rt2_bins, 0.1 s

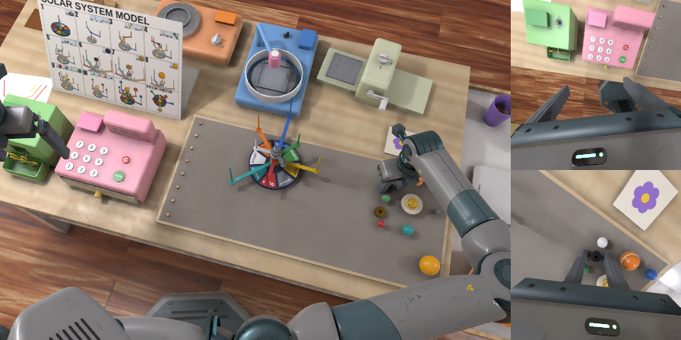R 480 -617 23, 0 0 -100, 13 -99 0, 40. L 493 246 305, 0 0 -100, 0 -100 0, 128. Base. Camera 83 -232 1177, 37 -1 -93, -4 -100 -1

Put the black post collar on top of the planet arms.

0 128 128 128 128 129 128 255 128 128 128 128 128 128 0 128 128 128
